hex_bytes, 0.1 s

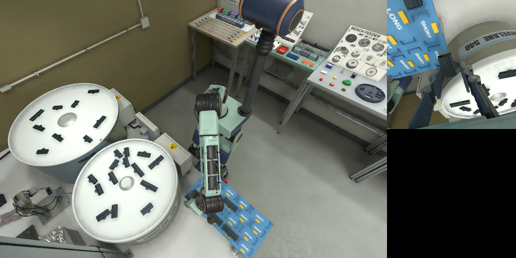R -38 948 243, -30 91 28, -68 0 -73, 37. Base. Camera 1011, -2 82 57, 100 3 0

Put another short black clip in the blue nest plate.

8DE7A27F1800800800C6F800800800
